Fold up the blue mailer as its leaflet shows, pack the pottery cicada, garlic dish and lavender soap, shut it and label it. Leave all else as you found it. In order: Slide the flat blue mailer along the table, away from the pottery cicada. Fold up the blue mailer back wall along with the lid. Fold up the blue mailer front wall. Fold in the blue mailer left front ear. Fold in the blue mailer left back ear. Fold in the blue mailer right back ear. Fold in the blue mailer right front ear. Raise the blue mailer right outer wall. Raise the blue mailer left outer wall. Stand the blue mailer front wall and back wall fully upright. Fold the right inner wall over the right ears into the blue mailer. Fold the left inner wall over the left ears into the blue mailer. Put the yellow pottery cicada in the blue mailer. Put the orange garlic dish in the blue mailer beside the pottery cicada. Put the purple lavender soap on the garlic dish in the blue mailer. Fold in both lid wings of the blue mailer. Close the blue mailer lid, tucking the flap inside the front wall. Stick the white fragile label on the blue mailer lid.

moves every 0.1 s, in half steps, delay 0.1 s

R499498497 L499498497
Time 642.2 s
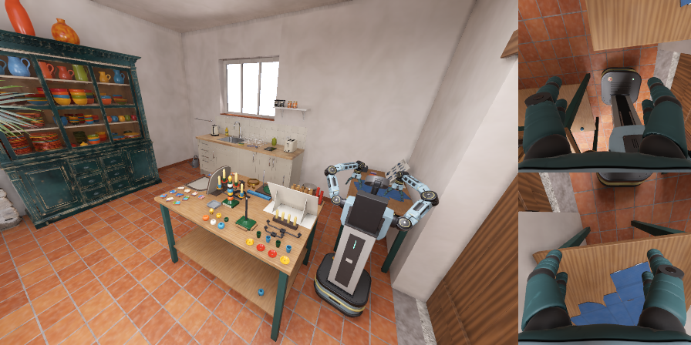C523 R822692600500600500422500563112t519434631i519566631m481566631r481434631e820651525 L747687640500600500578500437112t519566631i519434631m481434631r481566631e673647627

R499496497 L499496497
R499490497e499492502 L499490497e502492501
R498482499e499482502 L499482497e502482501
R498472499e501472503 L499472497e502472501
R499462497e501462503 L499462497e502462501
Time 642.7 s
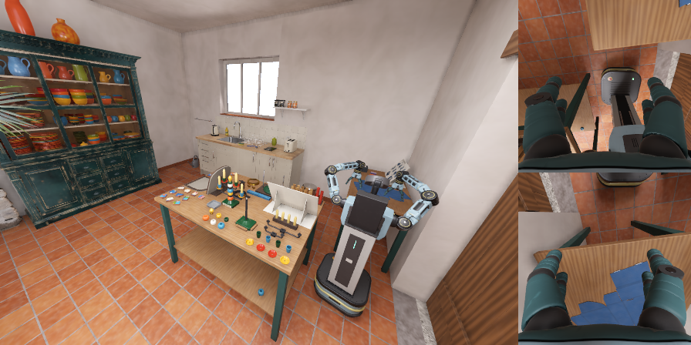C523 R822691600500600500422500563112t519434631i519566631m481566631r481434631e820650525 L747685640500600500578500437112t519566631i519434631m481434631r481566631e673646627

R499452497e501454503 L498452499e504454501
R499442497e499448504 L500442500e504448501
R499432497e496444505 L501434498e506444500
R499434497e496444505 L499434497e504444499
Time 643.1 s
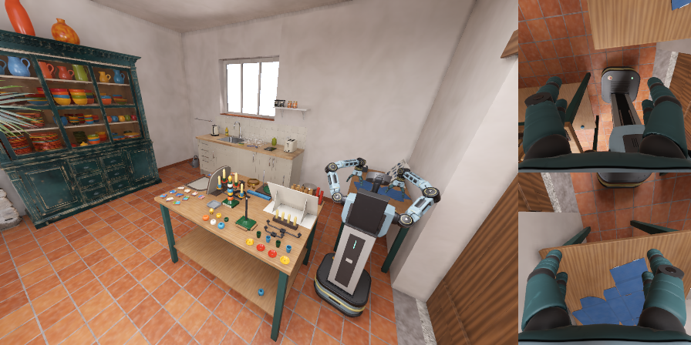C523 R822683600500600500422500563112t519434631i519566631m481566631r481434631e820643525 L747678640500600500578500437112t519566631i519434631m481434631r481566631e673639627

R499440497e499446504 L499440497e503446499
R499446497e499448504 L499446497e502448501
R500446500e501450504 L499446497e502448501
R500448500e501450503 L499448497e502448501
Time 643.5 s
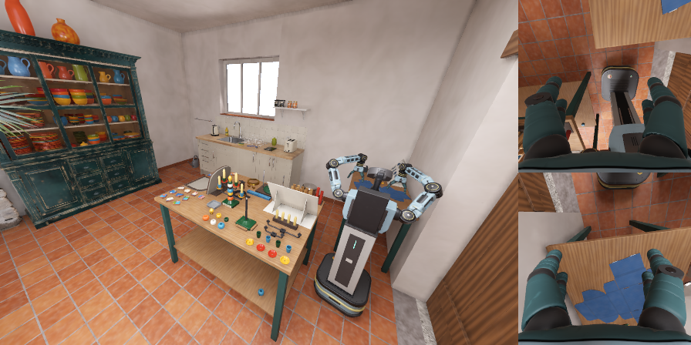C523 R822673600500600500422500563112t519434631i519566631m481566631r481434631e820633525 L747667640500600500578500437112t519566631i519434631m481434631r481566631e673629627

R499448497e501448503 L499448497e502448501
R499450497e500448500 L498450499e502448501
R499446497e499448502 L498446499e502448501
R499446497e499448502 L499446497e502448501
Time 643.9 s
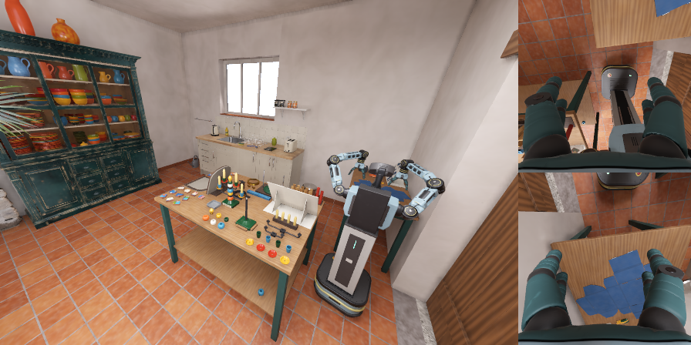C523 R822664600500600500422500563112t519434631i519566631m481566631r481434631e820624525 L747658640500600500578500437112t519566631i519434631m481434631r481566631e673620627

R499444497e499448504 L499444497e504448501
R499446497e501450503 L499446497e504448501
R499448497e501450503 L499448497e502448501
R499448497e501448503 L499446497e504448501
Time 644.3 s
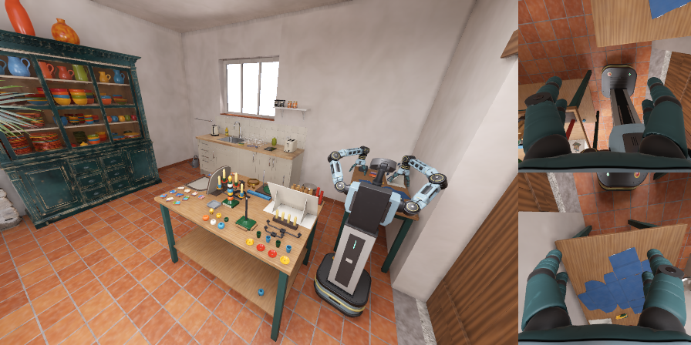C523 R822654600500600500422500563112t519434631i519566631m481566631r481434631e820615525 L747649640500600500578500437112t519566631i519434631m481434631r481566631e673611627

R499448497e499448502 L499448497e502448501
R499446497e499448504 L499446497e504448501
R499448497e501450504 L499450497e502448501
R499448497e501450504 L499448497e504448501
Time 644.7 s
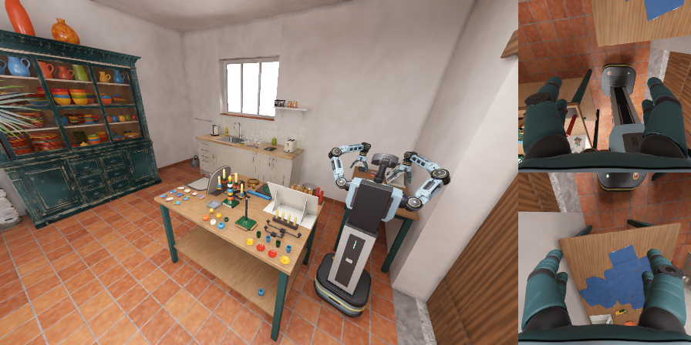C523 R822646600500600500422500563112t519434631i519566631m481566631r481434631e820606525 L747640640500600500578500437112t519566631i519434631m481434631r481566631e673602627

R499448497e501450503 L499448497e504448501
R499448497e499448502 L498448499e504448501
R499446497e499448504 L498446499e504448501
R499446497e499448504 L499446497e504448501
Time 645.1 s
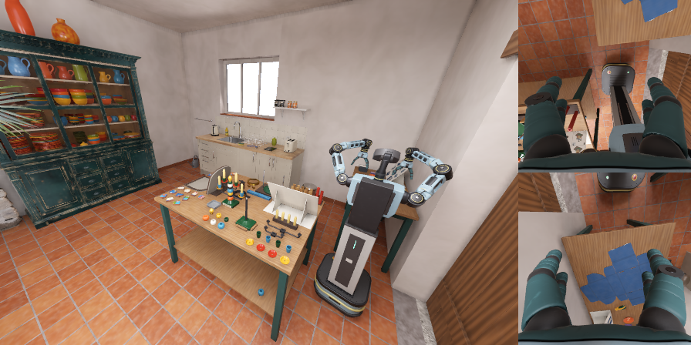C523 R822637600500600500422500563112t519434631i519566631m481566631r481434631e820597525 L747632640500600500578500437112t519566631i519434631m481434631r481566631e673593627

R498448499e501450504 L499446497e504448501
R499446497e501448504 L499446497e504448501
R499446497e499448504 L499446497e504448501
R499448497e499450502 L499448497e502450501
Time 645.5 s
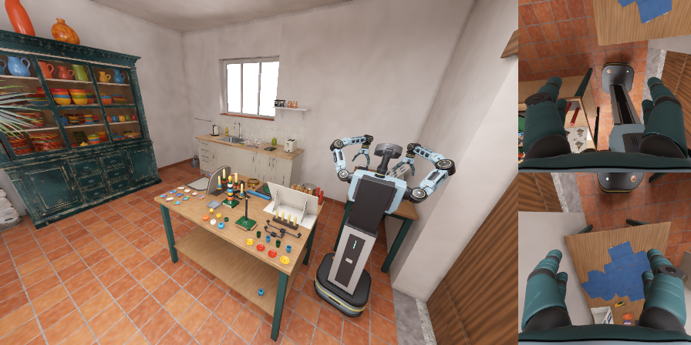C523 R822628600500600500422500563112t519434631i519566631m481566631r481434631e820588525 L747623640500600500578500437112t519566631i519434631m481434631r481566631e673584627

R499456497e501452503 L499456497e501452503
R499464497e504456501 L499466497e501456504
R499476497e504468501 L499476497e501468503
R499486497
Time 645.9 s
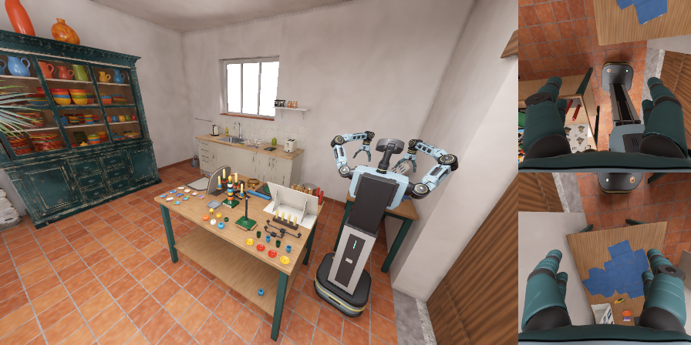C523 R822620600500600500422500563112t519434631i519566631m481566631r481434631e820580525 L747615640500600500578500437112t519566631i519434631m481434631r481566631e673576627

hold
hold
hold
B498500500
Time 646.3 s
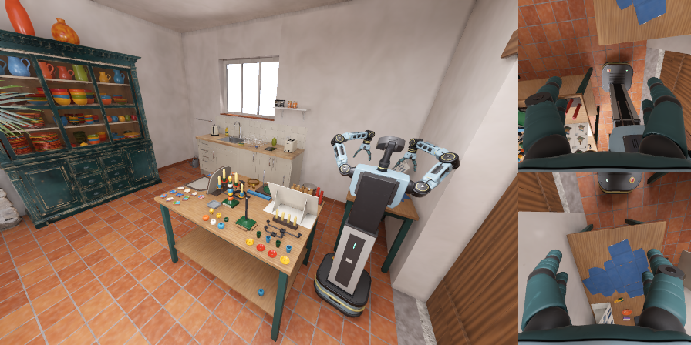C523 R822619600500600500422500563112t519434631i519566631m481566631r481434631e820578525 L747613640500600500578500437112t519566631i519434631m481434631r481566631e673574627

B494500500
B490499501
R495496494 L495496494 B485499501
B480499501
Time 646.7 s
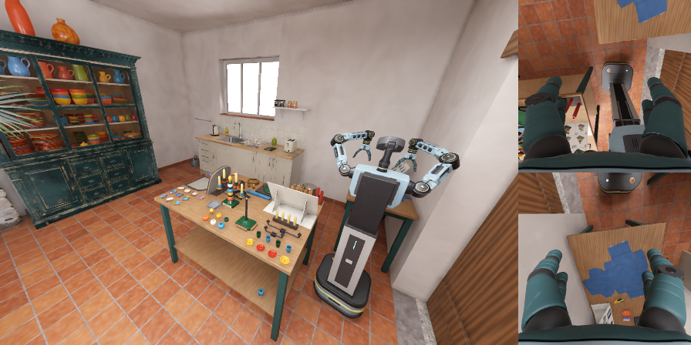C523 R820619598500600500422500562112t519434631i519566631m481566631r481434631e819578523 L745614638500600500578500437112t519566631i519434631m481434631r481566631e671574625

B476499501
B472499502
B468498503
B463498503
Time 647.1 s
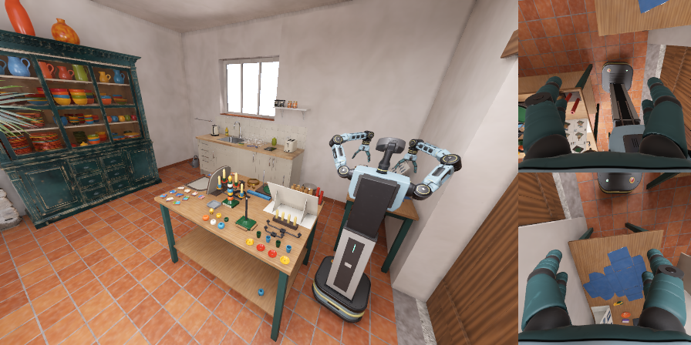C523 R813619590500600500422500562112t519434631i519566631m481566631r481434631e813578515 L738613629500600500578500438112t519566631i519434631m481434631r481566631e665574617

B460498502
B456498502
B452497503
B449497504
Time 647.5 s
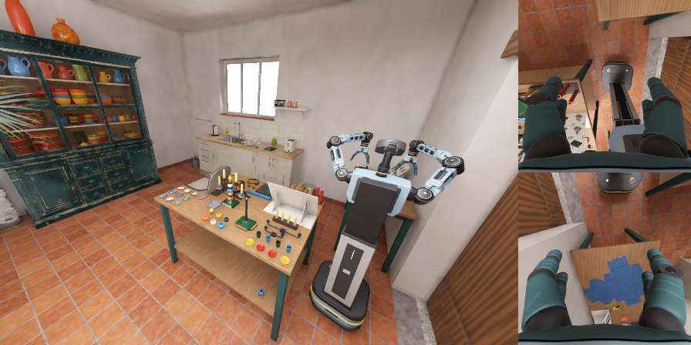C523 R802619576500600500421500561112t519434631i519566631m481566631r481434631e803578502 L726613615500600500579500438112t519566631i519434631m481434631r481566631e654574602

B446497504
B443497504
B440497504
B437497504
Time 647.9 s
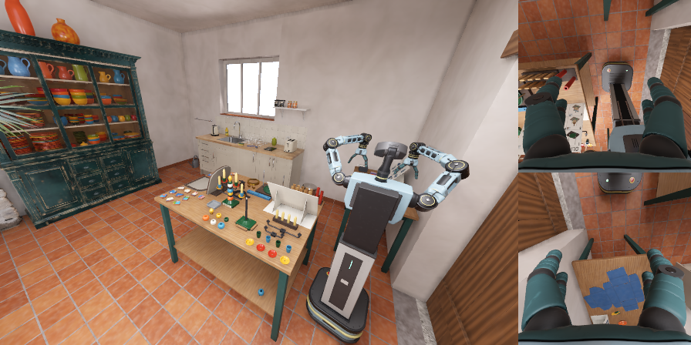C523 R788619557500600500420500560112t519434631i519566631m481566631r481434631e790578484 L711613595500600500580500439112t519566631i519434631m481434631r481566631e640574582

B434497504
B432497504
B431496504
B430496505
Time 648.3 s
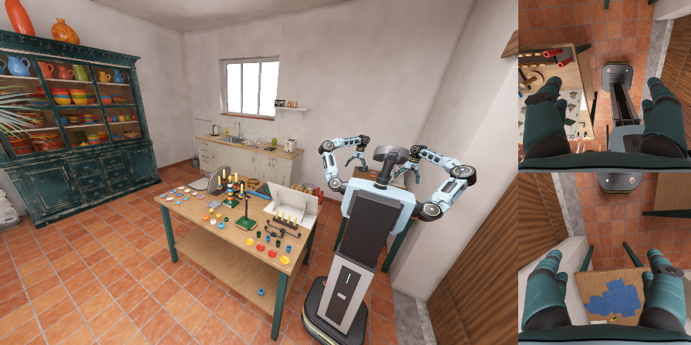C523 R770618534500600500420500559112t519434631i519566631m481566631r481434631e774578461 L693613571500600500580500440112t519566631i519434631m481434631r481566631e622574558

B428496505
B426496505
B426496504
B426496505
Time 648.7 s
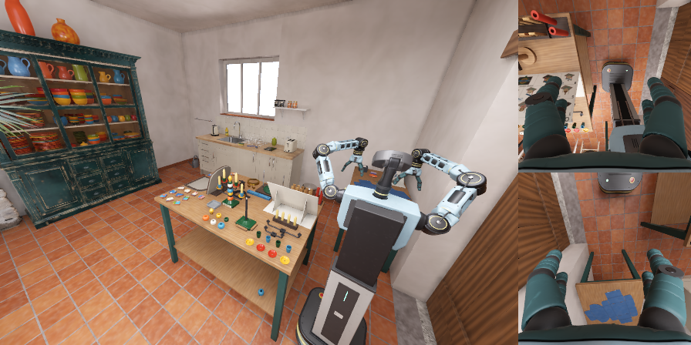C523 R752619509500600500419500558112t519434631i519566631m481566631r481434631e756578437 L675613545500600500581500442112t519566631i519434631m481434631r481566631e604574531

B425496505
B424496505
B425496504
B426496505
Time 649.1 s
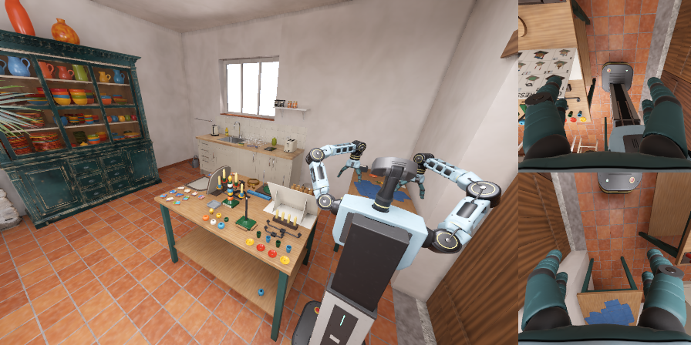C523 R733619483500600500418500557112t519434631i519566631m481566631r481434631e738578410 L655613518500600500582500443112t519566631i519434631m481434631r481566631e585574503

B427496505
B428496505
B429496504
B430496504
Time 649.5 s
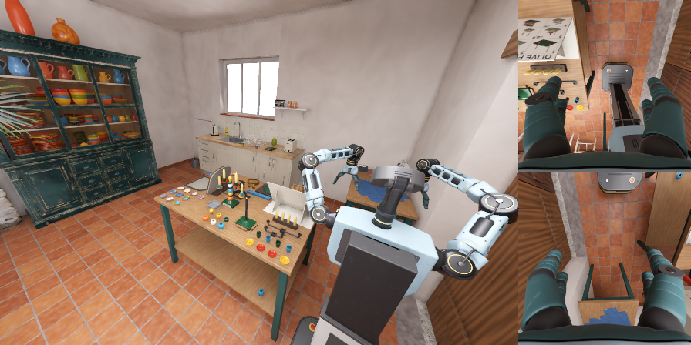C523 R715618457500600500417500556112t519434631i519566631m481566631r481434631e721578385 L637613491500600500583500444112t519566631i519434631m481434631r481566631e566574475

B432497504
B435497505
B437496504
B440496504
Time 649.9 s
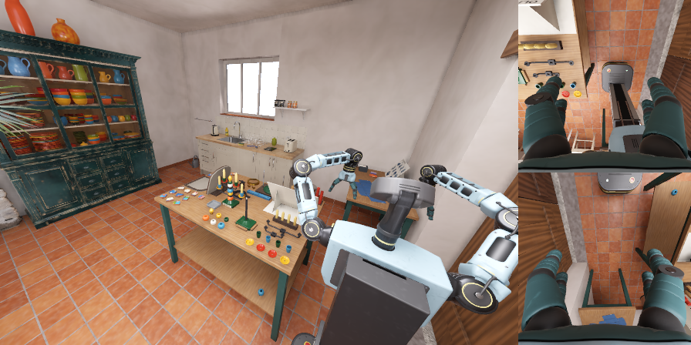C523 R698618433500600500416500555112t519434631i519566631m481566631r481434631e706578361 L620613466500600500584500445112t519566631i519434631m481434631r481566631e550574448

B443497504
B446497504
B448497503
B452498503
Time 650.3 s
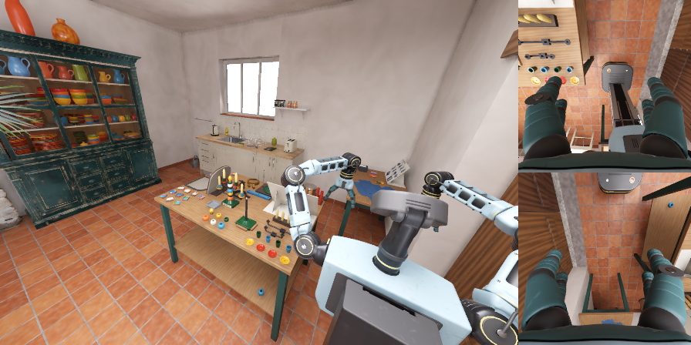C523 R685619413500600500416500554112t519434631i519566631m481566631r481434631e693578340 L606613445500600500584500446112t519566631i519434631m481434631r481566631e536574426

B456498503
B459498503
B463498502
B467499502
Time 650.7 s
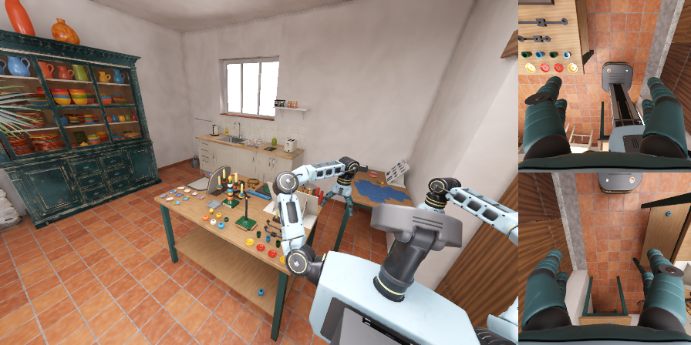C523 R675618397500600500415500553112t519434631i519566631m481566631r481434631e683578324 L596613428500600500585500447112t519566631i519434631m481434631r481566631e525574408

B472499502
B476499502
B480499501
B485499501
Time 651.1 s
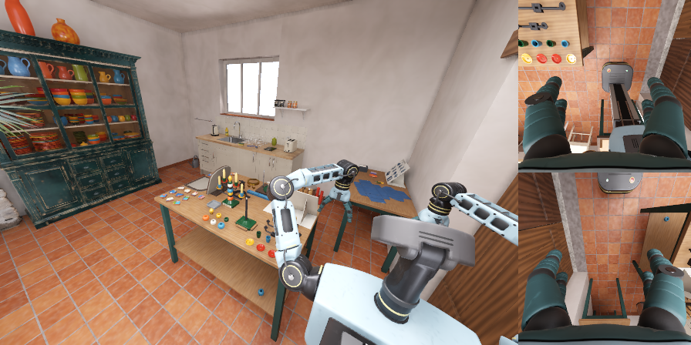C523 R669618387500600500415500553112t519434631i519566631m481566631r481434631e677578313 L589613418500600500585500447112t519566631i519434631m481434631r481566631e519574397

B489499501
B494499500
B498500500
B500500504
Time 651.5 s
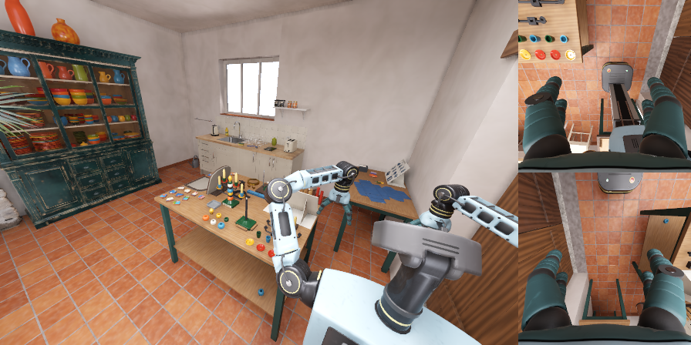C523 R667618383500600500415500553112t519434631i519566631m481566631r481434631e675578309 L587613414500600500585500447112t519566631i519434631m481434631r481566631e516574392

B501501511
B501501518
B502502525
B502503532
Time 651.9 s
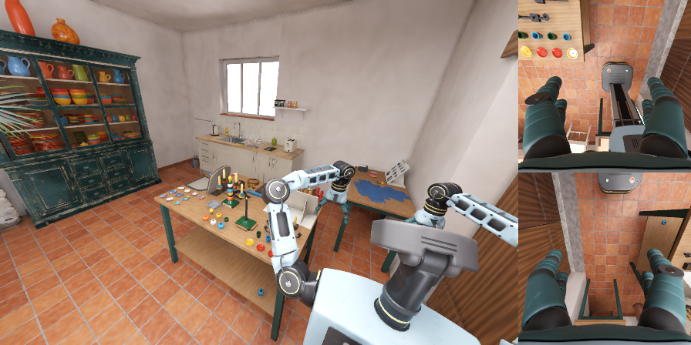C523 R664619388500600500413500549112t519434631i519566631m481566631r481434631e674578312 L583613416500600500587500451112t519566631i519434631m481434631r481566631e513574391

B502503538
B503503543
B503503549
B504504555
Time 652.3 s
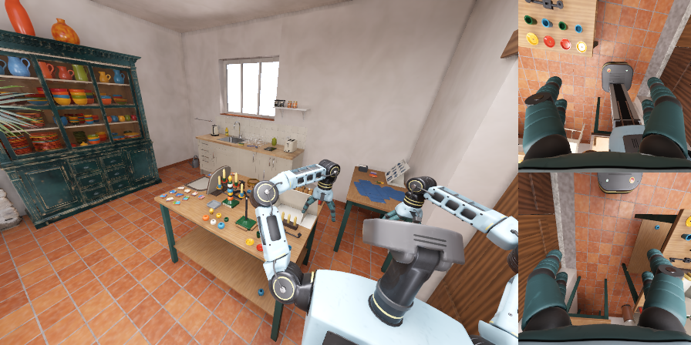C523 R652618400500600500408500538112t519434631i519566631m481566631r481434631e672578325 L568613418500600500592500462112t519566631i519434631m481434631r481566631e503574385

B504505560
B504505565
B504505569
B505506573
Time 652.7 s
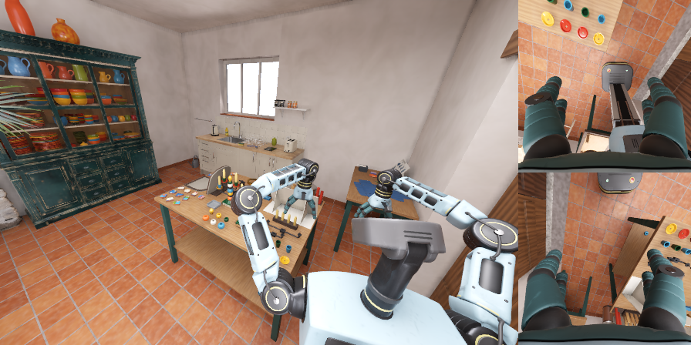C523 R630619416500600500402500520112t519434631i519566631m481566631r481434631e665578345 L545613418500600500598500480112t519566631i519434631m481434631r481566631e487574374

B505506576
B505506579
B505506581
B505506582
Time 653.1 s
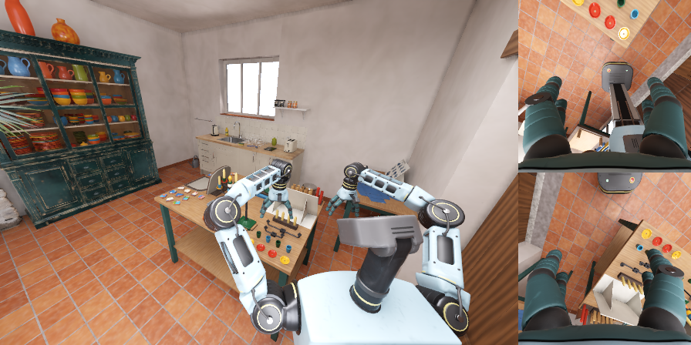C523 R600619431500600500400500497112t519434631i519566631m481566631r481434631e650578369 L517613412500600500600500503112t519566631i519434631m481434631r481566631e471574357

B505506583
B505507584
B506507584
B506506583
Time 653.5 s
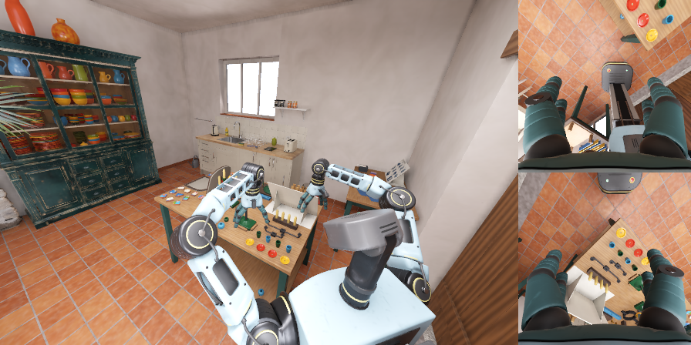C523 R565619437500600500404500472112t519434631i519566631m481566631r481434631e629578390 L489613399500600500596500528112t519566631i519434631m481434631r481566631e459574333

B505506582
B505506581
B505506578
B505506575
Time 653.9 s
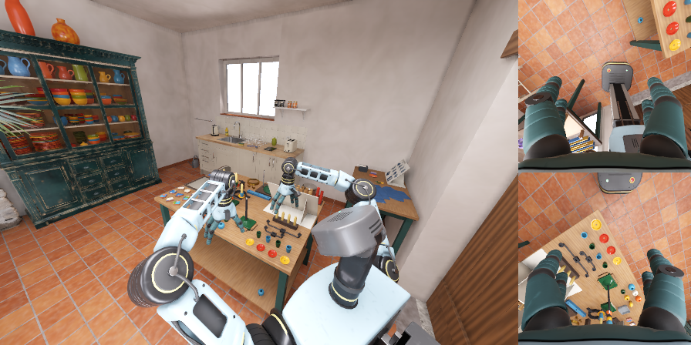C523 R530619435500600500414500449112t519434631i519566631m481566631r481434631e603578406 L466613379500600500586500551112t519566631i519434631m481434631r481566631e453574308

B504506572
B504505568
B504504564
B504504559
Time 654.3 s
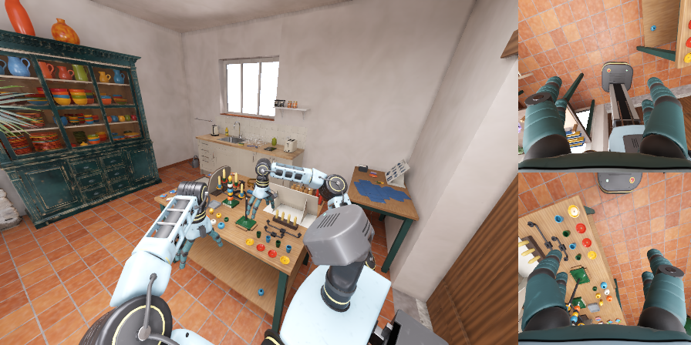C523 R500618426500600500427500432112t519434631i519566631m481566631r481434631e578578413 L450613358500600500573500568112t519566631i519434631m481434631r481566631e453574285

B504504554
B503504548
B503503543
B502503536
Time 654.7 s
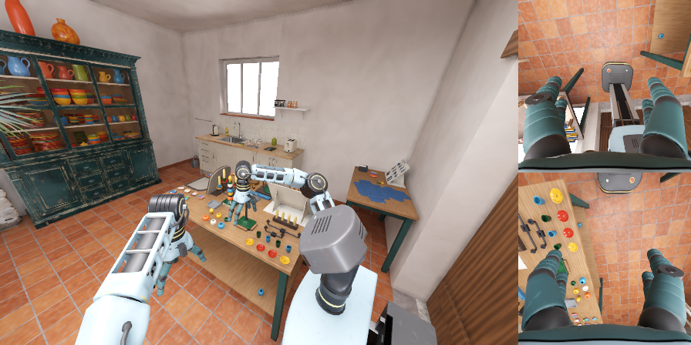C523 R481619416500600500439500421112t519434631i519566631m481566631r481434631e558578415 L441613340500600500562500579112t519566631i519434631m481434631r481566631e456574268

B502502530
B501502523
B501501517
B501501510
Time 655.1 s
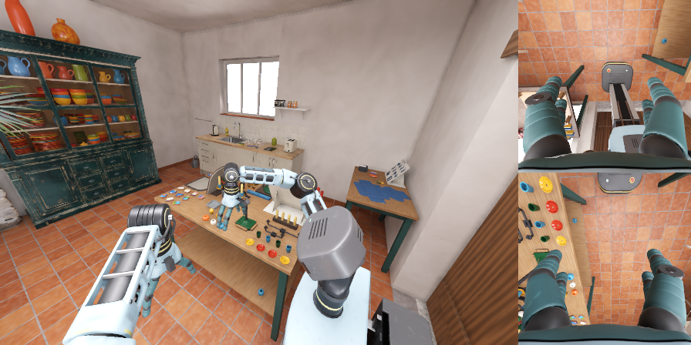C523 R471618409500600500446500416112t519434631i519566631m481566631r481434631e547578415 L438613330500600500555500584112t519566631i519434631m481434631r481566631e459574259

hold
hold
hold
hold
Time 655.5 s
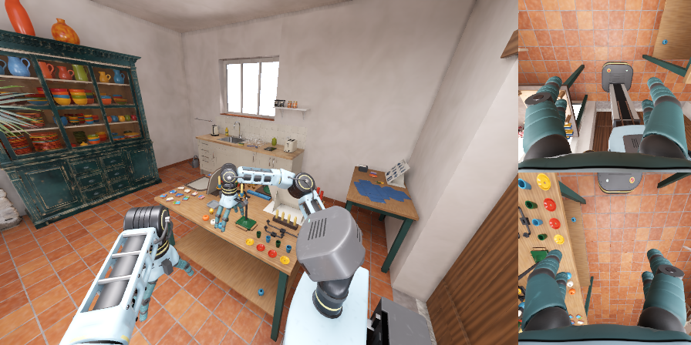C523 R469619408500600500447500415112t519434631i519566631m481566631r481434631e545578415 L438613329500600500554500584112t519566631i519434631m481434631r481566631e460574257

hold
hold
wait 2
B502500500
B505500500
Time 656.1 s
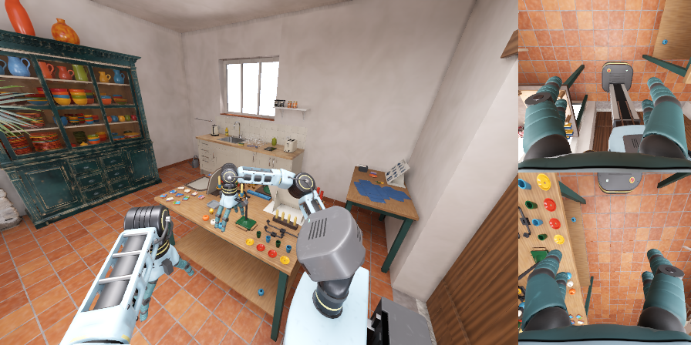C523 R469618408500600500446500416112t519434631i519566631m481566631r481434631e545578415 L438613329500600500554500584112t519566631i519434631m481434631r481566631e460574257

B508500500
B510500500
B511500500
B513501500
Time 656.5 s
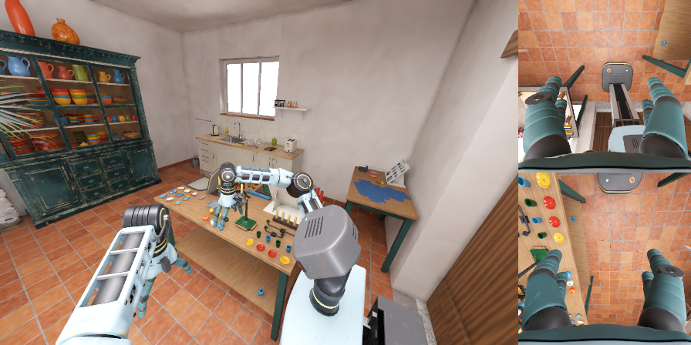C523 R467618410500600500446500416112t519434631i519566631m481566631r481434631e542578416 L435613331500600500554500584112t519566631i519434631m481434631r481566631e457574259

B516501500
B518500501
B520500501
B522501500
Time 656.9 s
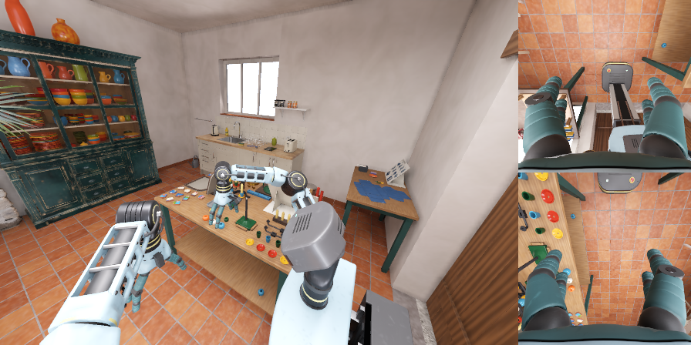C523 R461618413500600500447500415112t519434631i519566631m481566631r481434631e536578420 L430613334500600500554500584112t519566631i519434631m481434631r481566631e451574262

B524501500
B526500500
B528500500
B531501500
